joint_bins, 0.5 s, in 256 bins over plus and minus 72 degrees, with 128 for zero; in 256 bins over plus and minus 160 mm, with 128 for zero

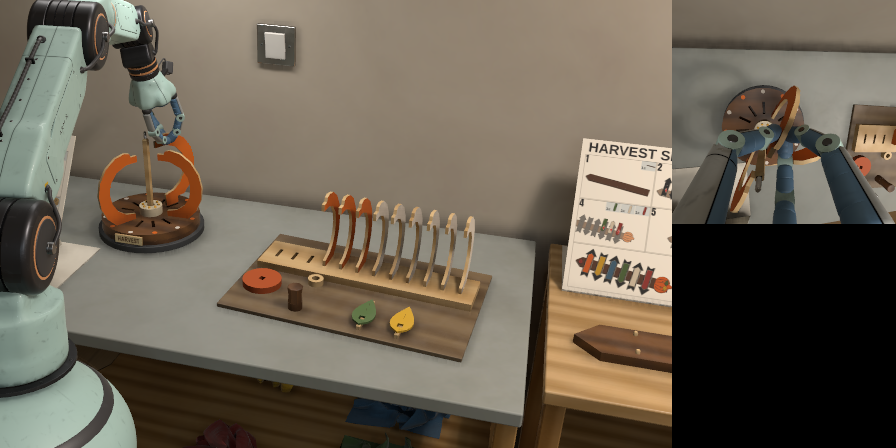R joints -13 50 52 -13 61 138, 702 119 203, 24 -13 -96, -50 -87 -1, 0, tips 0 -11 145, 5 4 145, -5 4 144. Torso joints 307. Base. Camera -773 -615 831, 87 21 -45, 25 -97 3

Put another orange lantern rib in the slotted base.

128 130 127 129 127 128 68 128 128 128 128 128 128 128 128 128 128 128 128 128
